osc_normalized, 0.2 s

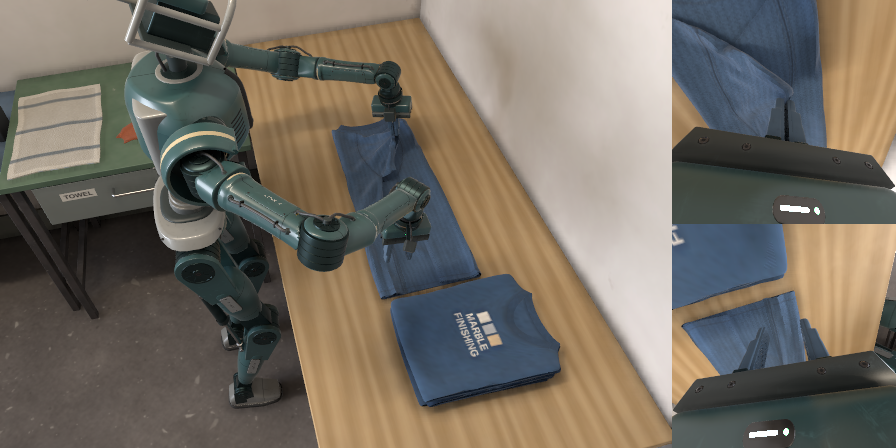R 446 -315 953, -11 -1 -99, -99 1 11, 44. L 588 173 907, 14 1 -99, 89 -44 12, 2. Base. Camera 129 -1148 2114, 13 64 -76, 97 -23 -3

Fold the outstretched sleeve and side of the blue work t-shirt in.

[0.000, 0.000, 0.000, 0.000, 0.000, 0.000, 0.20, 0.040, 0.007, -0.037, -0.012, -0.023, 0.106, 1.00, 0.000, 0.000, 0.000]
